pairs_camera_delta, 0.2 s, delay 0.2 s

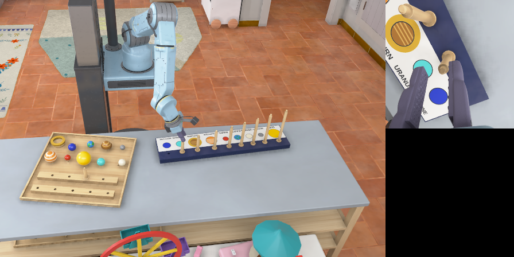R -41 40 1615, 37 72 59, -5 65 -76, 25. Camera 1199, 5 -76 -65

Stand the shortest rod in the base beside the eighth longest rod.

position x=-79 y=+0 z=-44 rotation rx=-0.1 ry=+0.5 rz=+0.6 grip=+3
